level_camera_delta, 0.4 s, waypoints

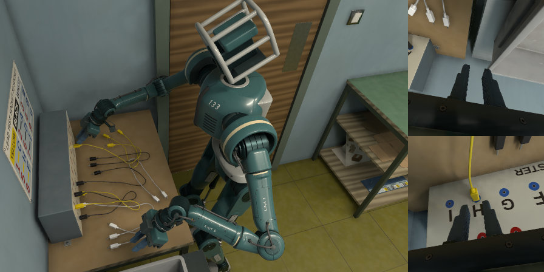R -472 1082 1031, -62 76 -21, 32 1 -95, 22. L -140 1014 507, -64 73 -21, 32 0 -95, 22. Base. Camera 1176, 6 70 71, 100 -8 0

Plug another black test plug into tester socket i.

R525495441497505552500 L500500500 B500500500
